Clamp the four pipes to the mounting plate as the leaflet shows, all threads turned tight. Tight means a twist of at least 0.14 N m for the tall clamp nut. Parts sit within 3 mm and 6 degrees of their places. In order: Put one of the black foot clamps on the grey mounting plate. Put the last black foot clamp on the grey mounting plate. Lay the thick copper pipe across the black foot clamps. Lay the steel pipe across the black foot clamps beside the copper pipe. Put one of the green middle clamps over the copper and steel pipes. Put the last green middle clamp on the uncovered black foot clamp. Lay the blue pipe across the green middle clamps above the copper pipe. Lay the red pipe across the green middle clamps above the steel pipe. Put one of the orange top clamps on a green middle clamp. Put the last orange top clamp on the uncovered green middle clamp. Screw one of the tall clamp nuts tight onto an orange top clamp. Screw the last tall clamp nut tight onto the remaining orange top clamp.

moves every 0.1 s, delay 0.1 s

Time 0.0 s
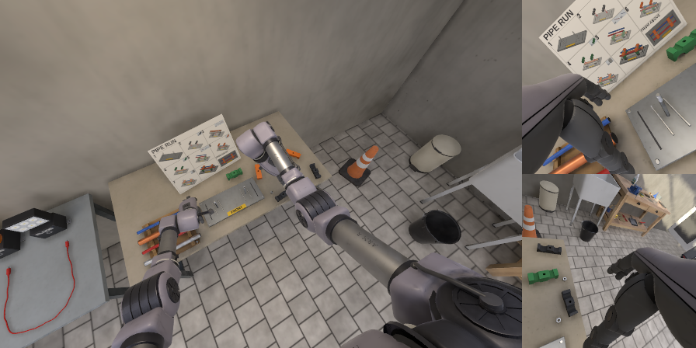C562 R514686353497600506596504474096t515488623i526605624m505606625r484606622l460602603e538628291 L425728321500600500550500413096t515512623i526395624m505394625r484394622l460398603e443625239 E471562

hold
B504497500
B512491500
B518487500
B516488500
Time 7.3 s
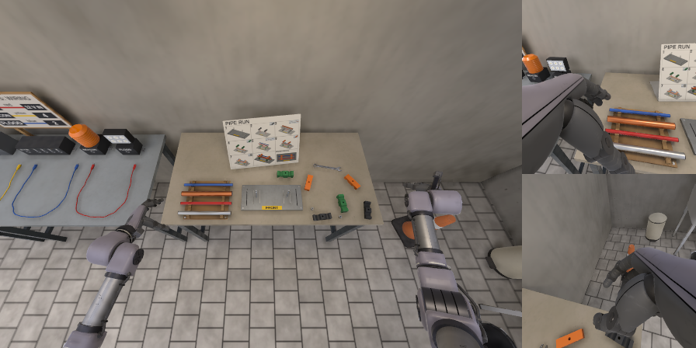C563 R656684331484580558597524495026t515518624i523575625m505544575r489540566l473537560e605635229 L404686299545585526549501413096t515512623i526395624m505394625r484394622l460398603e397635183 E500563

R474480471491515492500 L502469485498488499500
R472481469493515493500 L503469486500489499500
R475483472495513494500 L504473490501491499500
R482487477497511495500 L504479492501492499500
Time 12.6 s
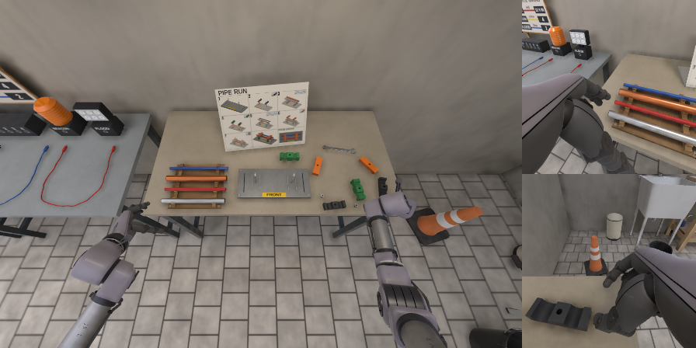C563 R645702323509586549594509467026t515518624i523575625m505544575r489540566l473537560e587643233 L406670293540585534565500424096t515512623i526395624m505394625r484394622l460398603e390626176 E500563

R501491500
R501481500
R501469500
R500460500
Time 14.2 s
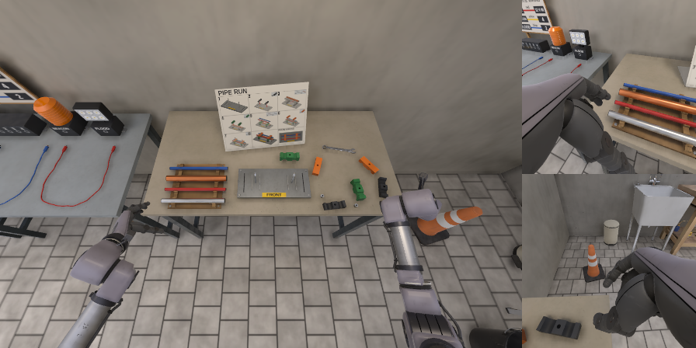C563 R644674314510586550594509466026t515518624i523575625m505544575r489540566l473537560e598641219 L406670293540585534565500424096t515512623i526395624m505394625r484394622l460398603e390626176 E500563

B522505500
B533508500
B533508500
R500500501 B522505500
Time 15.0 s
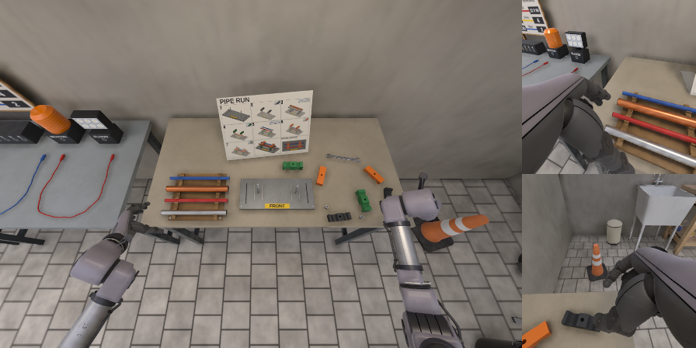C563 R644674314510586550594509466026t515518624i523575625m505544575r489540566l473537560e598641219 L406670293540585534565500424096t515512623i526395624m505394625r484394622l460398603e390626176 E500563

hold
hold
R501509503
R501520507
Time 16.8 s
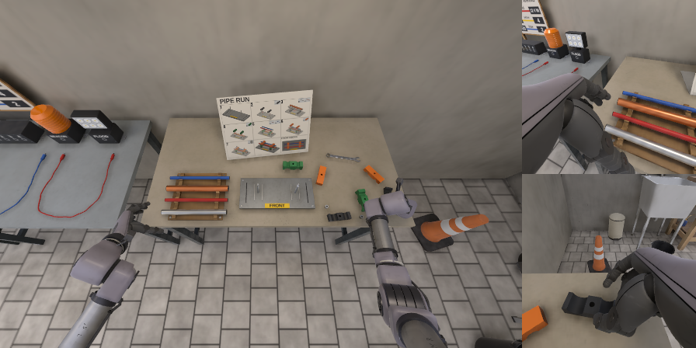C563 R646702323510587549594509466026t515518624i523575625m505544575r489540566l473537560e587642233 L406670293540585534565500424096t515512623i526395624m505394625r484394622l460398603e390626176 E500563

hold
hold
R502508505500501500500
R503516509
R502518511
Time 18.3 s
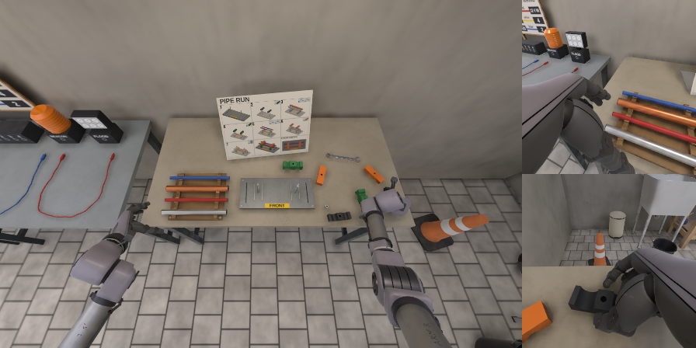C563 R647710328510587549593509465024t515519624i523574625m505544575r489540566l473537560e585639244 L406670293540585534565500424096t515512623i526395624m505394625r484394622l460398603e390626176 E500563

Rt500510500i499490500
Rt500510500i499489500
Rt500502500i500496500
Rt501507498i500493498m500500498r500500499l500500499
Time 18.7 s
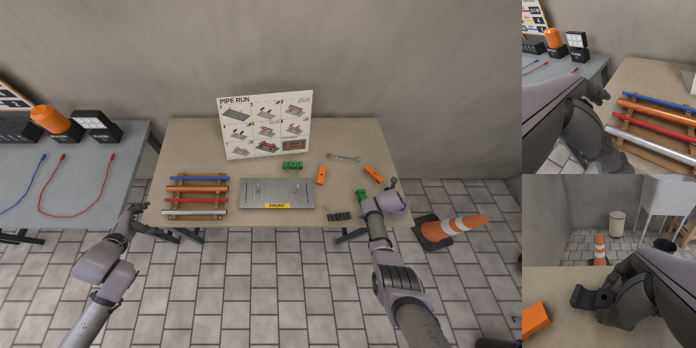C563 R647709328510587549593509465014t515526625i522567626m505544575r489540566l473537560e585639244 L406670293540585534565500424096t515512623i526395624m505394625r484394622l460398603e390626176 E500563

Rt502516495i499485494m500500497r500500497l500500497
R500499500t503522493i499480492m500500497
R500492500m500500497r500500497l500500497
R500482500t504523493i498478492m500500497r500500497
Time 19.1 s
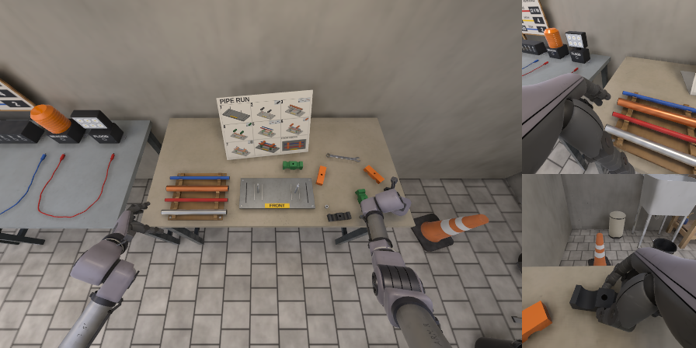C563 R647709328510587549593509465012t514527624i522566625m505544571r489540563l473537557e585639243 L405670293540585534565500424096t515512623i526395624m505394625r484394622l460398603e390626176 E500563

R501470500500501500500m500500497l500500498
R500461500500502500500m500500497r500500497l500500498
R498456501500504500500
R496456500500505500500m500500497r500501497l500501498
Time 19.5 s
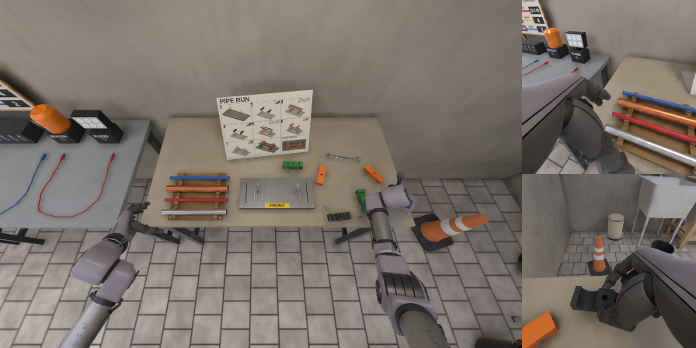C563 R647698328511586549593509464012t513528624i522566625m505544568r489540560l473537554e587640239 L406670293540585534565500424096t515512623i526395624m505394625r484394622l460398603e390626176 E500563

R490460497500505500500
R482465494500505500500m500500497l500501498
R474476491500504500500t506523493r500501499l500501499
R471481490500504500500
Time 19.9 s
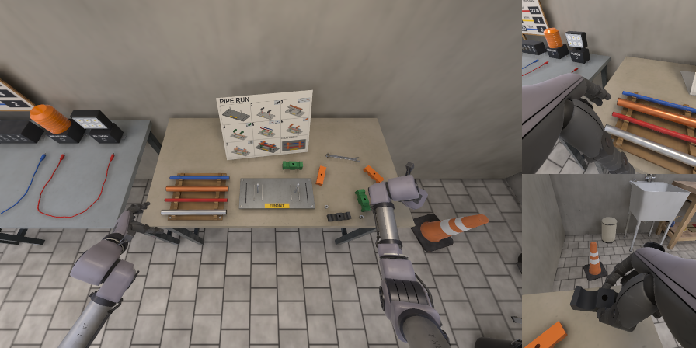C563 R643682326515586548590508458012t513528624i522566625m505544565r488541557l473538552e588641236 L406670293540585534565500424096t515512623i526395624m505394625r484394622l460398603e390626176 E500563

R474487491
R479490493500503500500m500501499r500501499l500501499
R488495496
hold
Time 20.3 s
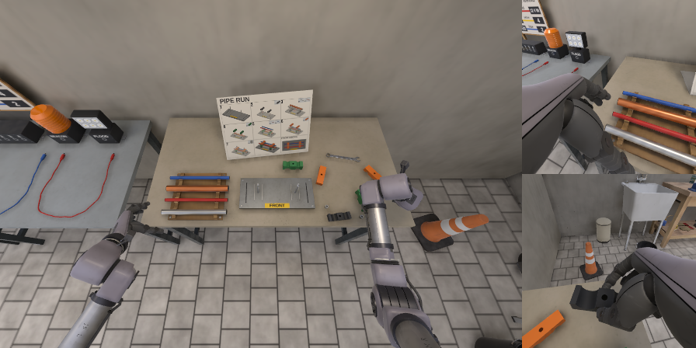C563 R632675322517586548588509453012t514528624i522566625m505545563r488543556l472540551e583644233 L406670293540585534565500424096t515512623i526395624m505394625r484394622l460398603e390626176 E500563

hold
hold
hold
hold
hold
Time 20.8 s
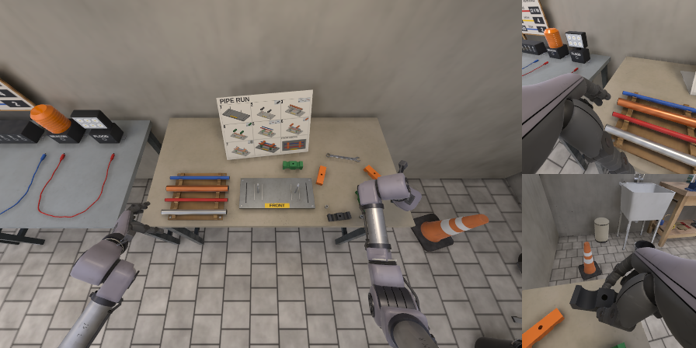C563 R632675322517586547588508453012t514528624i522566625m505545563r488543555l472540551e583644233 L406670293540585534565500424096t515512623i526395624m505394625r484394622l460398603e390626176 E500563

R499500501
hold
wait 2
B499501501
B494506508
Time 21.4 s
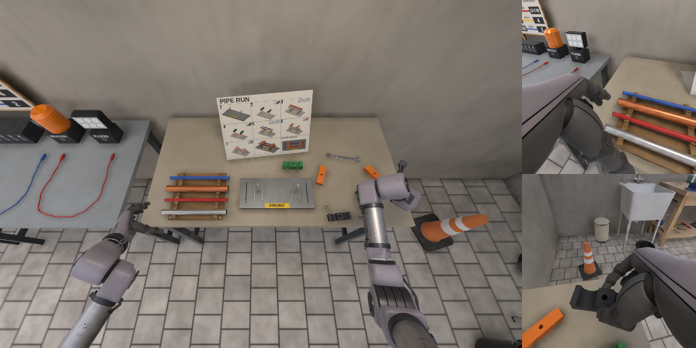C563 R632675322517586548588508453012t514528624i522566625m505545563r488543555l472540551e582644233 L406670293540585534565500424096t515512623i526395624m505394625r484394622l460398603e390626176 E500563

B485515522
B474525539
B465534552
B458541562
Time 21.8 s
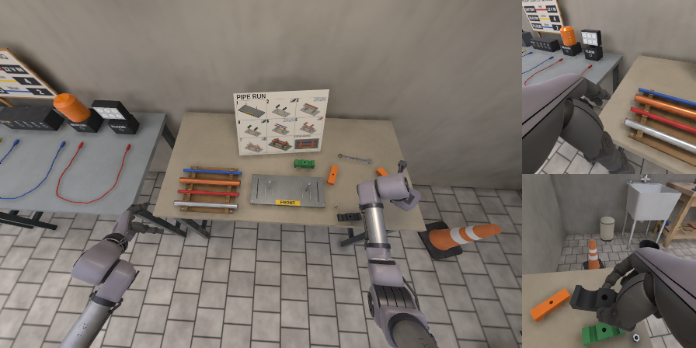C563 R632675323517586548588508453012t514528624i522566625m505545563r488543555l472540551e582644233 L406670293540585534565500424096t515512623i526395624m505394625r484394622l460398603e390626176 E500563

B455543566
B455542566
Rt506523493 B459538559
B466532549
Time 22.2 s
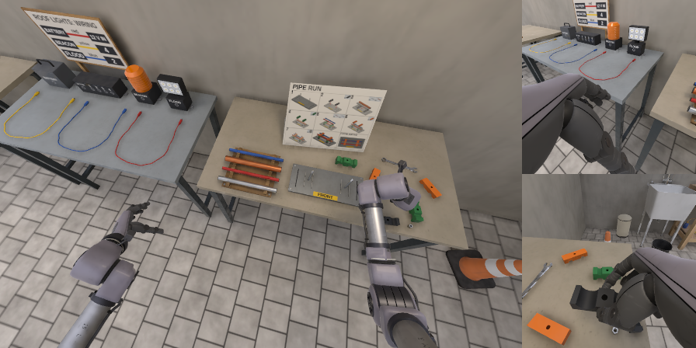C563 R631675322517586547588508453012t514528624i522566625m505545563r488543555l472540551e585644233 L405670293540585534565500424096t515512623i526395624m505394625r484394622l460398603e392626180 E500563

B476523536
B488512519
hold
hold
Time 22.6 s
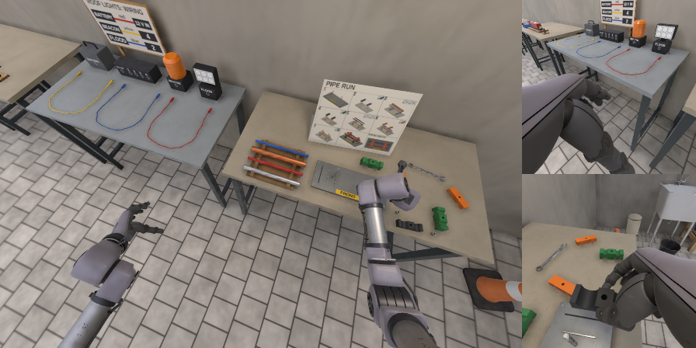C563 R632675322517586547588508453013t515528624i522566625m505545563r488543555l472540551e582644233 L405670293540585535565500424096t515512623i526395624m505394625r484394622l460398603e390626176 E500563

hold
hold
hold
hold
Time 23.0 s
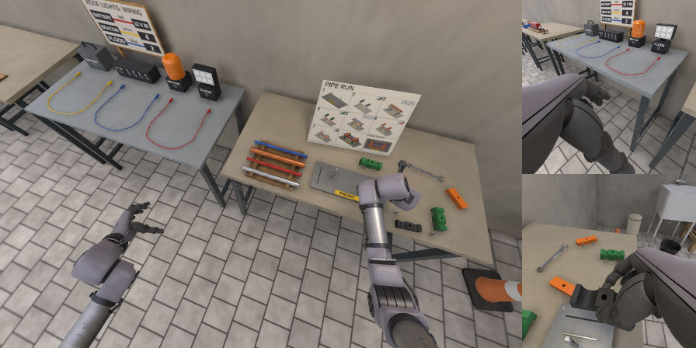C563 R632675322517586547588508453013t515528624i522566625m505545563r488543555l472540551e582644233 L406670293540585534565500424096t515512623i526395624m505394625r484394622l460398603e390626176 E500563

R499500501
R495502508
R491504517
R486506528500501501500
R483507533
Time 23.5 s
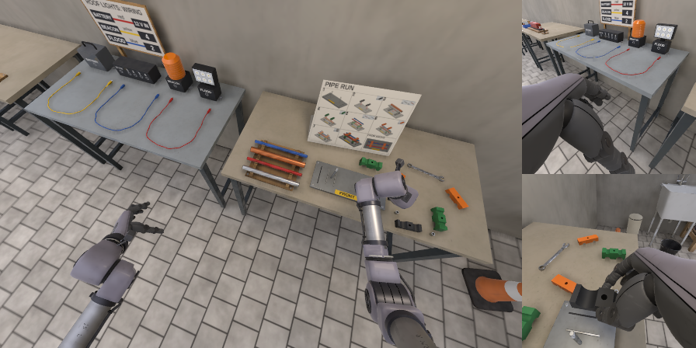C563 R629676327517586547588508453013t515528624i522566625m505545563r488543555l472540551e578643239 L406670293540585534565500424096t515512623i526395624m505394625r484394622l460398603e390626176 E500563

R484508529
R488508520
R494508509
R498507504
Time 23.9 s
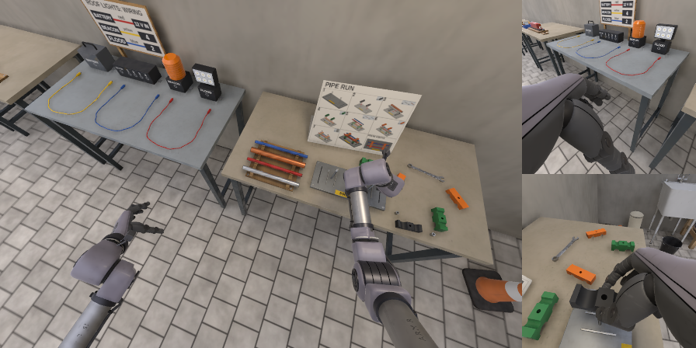C563 R624679337517587547587509452013t515528624i522566625m505545563r488543555l472540551e573640247 L405670293540585535565500424096t515512623i526395624m505394625r484394622l460398603e390626176 E500563

R500507500
R501505500
R500505500
R500504500
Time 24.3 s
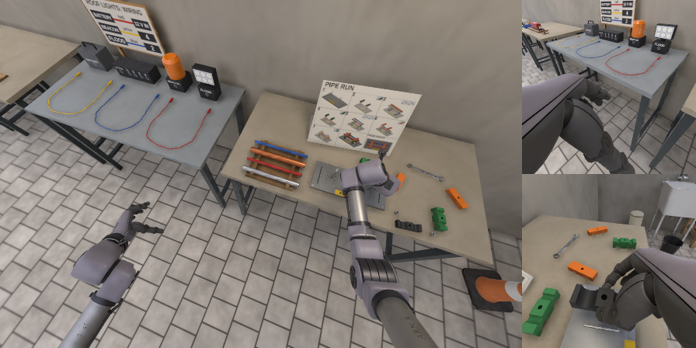C563 R623682338517586547587509452013t515528624i522566625m505545563r488543555l472540551e572640248 L406670293540585534565500424096t515512623i526395624m505394625r484394622l460398603e390626176 E500563

hold
hold
R500508500
R500516500
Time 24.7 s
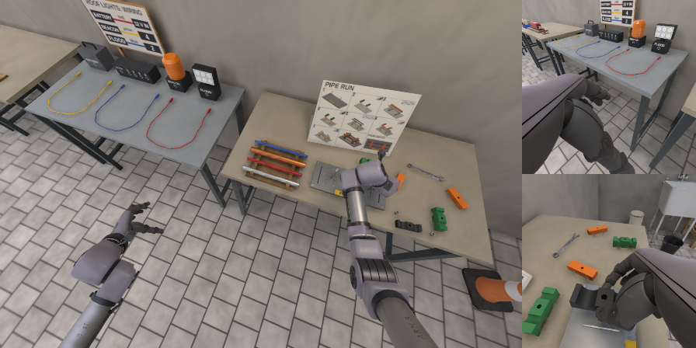C563 R623683338517586547587509452013t515528624i522566625m505545563r488543555l472540551e572640248 L406670293540585534565500424096t515512623i526395624m505394625r484394622l460398603e390626176 E500563

R500526500
R500532500
R499535499
R499531500
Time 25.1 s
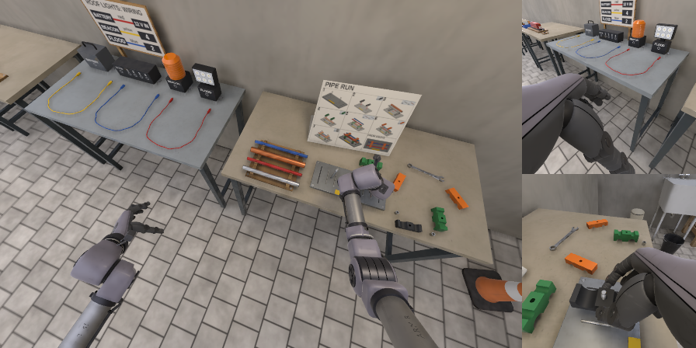C563 R623693338517587547587509452013t516528624i522566625m505545563r488543555l472540551e571639249 L406670293540585534565500424096t515512623i526395624m505394625r484394622l460398603e390626176 E500563

R499526500
R499521500
R500514500
R500508500t503522492
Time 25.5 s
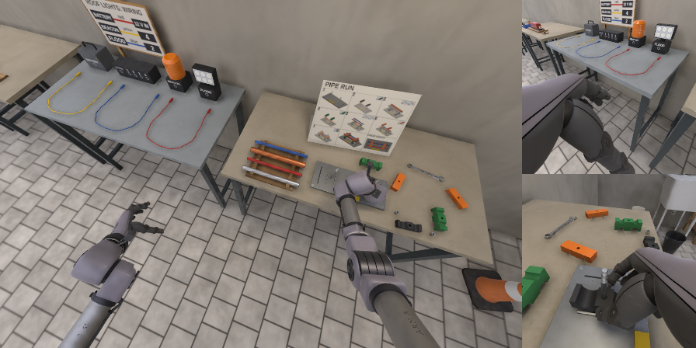C563 R623705338517586547587509452013t516528624i522566625m505545563r488543555l472540551e570637253 L406670293540585535565500424096t515512623i526395624m505394625r484394622l460398603e390626176 E500563

R499504499
hold
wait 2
Rt502511497i499488496
Rt500500501i500499500
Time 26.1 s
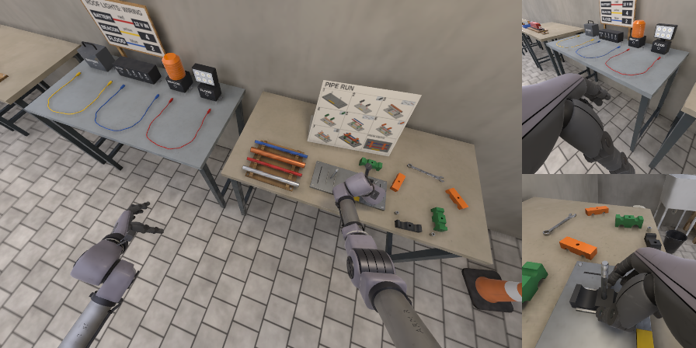C563 R623706338517586547587509452013t515528624i522566625m505545563r488543555l472540551e570637254 L406670293540585535565500424096t515512623i526395624m505394625r484394622l460398603e390626176 E500563

Rt500499500i500501500
hold
R500501500t500500499i500500499
Rt500499500i500501500
Rt500495500i500504500m500500501r500500501
